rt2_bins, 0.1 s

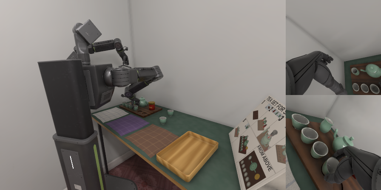R 498 -106 47, 0 0 -100, 97 -23 0, 41, tips 13 12 105, 20 65 106, 5 65 105, -8 35 48, -18 35 43. L 568 -17 439, 0 0 -100, -100 0 0, 81, tips 13 10 103, 18 -89 104, 3 -90 105, -11 -90 102, -24 -88 86. Base. Camera -581 -550 483, 91 31 -27, 30 -95 -6

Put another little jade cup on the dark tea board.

0 128 128 127 128 128 128 173 128 128 128 128 128 128 128 128 128 128 128 128 128 128 128 128 128 128 128 128 128 0 128 128 128 128 128 128 128 128 128 128 128 128 128 128 128 128 128 128
